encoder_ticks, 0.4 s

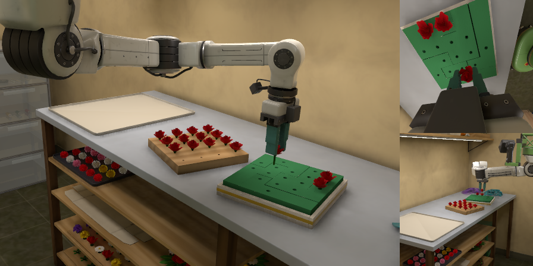R joints -20 81 83 86 -80 -96 21, 801 -214 125, 0 0 -100, -100 -7 0, 29. Torso joints 332. Base. Camera 9 -755 484, 66 67 -33, 73 -69 4
1816,2969,2993,3031,1134,950,2287,29,332,0,0,2048

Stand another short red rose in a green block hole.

1926,2959,2997,2961,1151,970,2175,28,332,0,0,2048
